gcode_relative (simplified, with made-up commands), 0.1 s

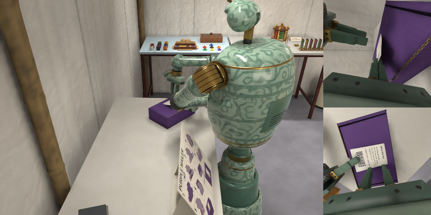R 541 -11 150, -2 17 -98, 100 8 0, 27. L 473 19 114, 86 42 -29, -31 -2 -95, 0. Base. Camera -643 1020 982, 68 -53 -51, -63 -78 -3

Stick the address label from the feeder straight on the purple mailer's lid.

T1 G91 G1 X-1.8 Y9.8 Z-10.7
T2 G91 G1 X-1.1 Y-0.3 Z-3.9 A0.0 B0.0 C0.0 S0.3
